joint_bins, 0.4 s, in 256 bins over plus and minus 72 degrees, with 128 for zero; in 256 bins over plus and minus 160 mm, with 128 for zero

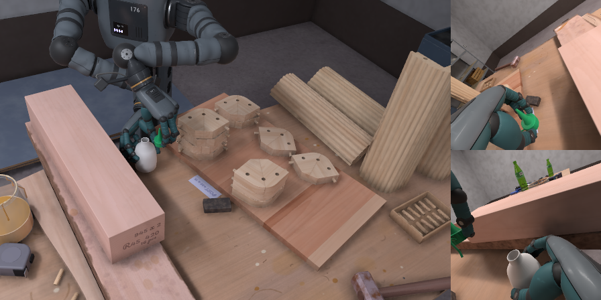R joints 80 -13 -118 94 -164 93 9, 448 171 53, 58 63 -52, 73 -68 -1, 53, tips 16 12 124, 24 78 125, 7 81 125, -10 42 56, -22 41 51. L joints 100 37 -94 99 60 -115 117, 495 231 167, 5 11 -99, -41 -90 -12, 23, tips 15 -27 124, 24 -66 125, 6 -65 124, -10 -43 56, -22 -41 51. Torso joints 644. Camera 1313 502 921, -74 -9 -67, -21 97 10

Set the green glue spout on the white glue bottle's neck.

128 128 128 128 128 128 128 100 128 128 128 128 128 128 128 128 128 128 128 128 128 128 128 142 110 105 133 161 130 180 23 128 128 128 128 128 128 128 128 128 128 128 128 128 128 128 128
